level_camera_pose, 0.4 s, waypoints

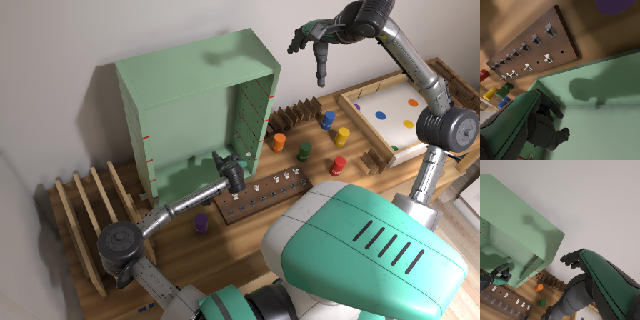R 208 568 673, 0 100 0, -46 0 89, 96, tips 15 -12 123, 21 106 124, 4 106 125, -13 107 122, -28 104 102. L 31 995 707, -46 26 85, -59 -81 -7, 9, tips 15 -30 124, 15 -65 125, 6 -43 74, -10 -40 66, -21 -39 59. Base. Camera 1126, 8 81 57, 99 -10 0
R552642418500600500454500589096t500500500i500500500m500500500r500500500l500500500 L508749427454526585441419493009t500500500i500500500m500500500r500500500l500500500 B500500500

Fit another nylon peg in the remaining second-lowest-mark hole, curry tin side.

L512751421452557567419442491010
